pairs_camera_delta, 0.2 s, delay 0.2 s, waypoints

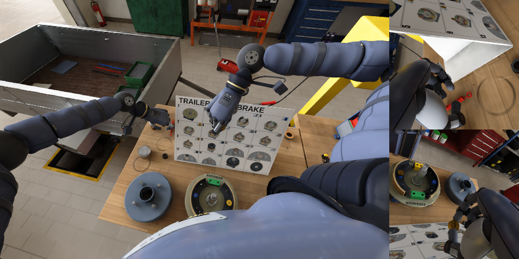R 91 -3 492, 1 56 83, -67 62 -41, 6, tips 17 32 106, 18 60 108, 6 45 63, -10 43 56, -22 42 51. L -145 -2 685, 0 42 91, -100 -1 0, 9, tips 17 -29 107, 18 -65 108, 6 -43 74, -10 -40 66, -22 -39 60. Base. Head -19 56. Camera 1498, 0 -56 -83

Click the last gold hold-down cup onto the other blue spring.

R: position x=-22 y=+51 z=-2 rotation rx=-0.5 ry=-3.1 rz=-4.6 grip=-6 thumb thumb_x=+1 thumb_y=+4 thumb_z=-3 index index_x=+1 index_y=-7 index_z=-3 middle middle_x=+0 middle_y=+0 middle_z=+0 ring ring_x=+0 ring_y=-1 ring_z=+1 little little_x=+1 little_y=-1 little_z=+1 | L: position x=+22 y=-8 z=+44 rotation rx=+2.0 ry=+0.8 rz=+1.2 grip=+1 thumb thumb_x=+0 thumb_y=+0 thumb_z=+0 index index_x=-1 index_y=+0 index_z=+0 middle middle_x=+0 middle_y=+0 middle_z=+0 ring ring_x=+0 ring_y=+0 ring_z=+0 little little_x=+0 little_y=+0 little_z=+0 | base forward=+0 left=+0 turn_left=+0.0 | head pan=+0.1 tilt=+0.0
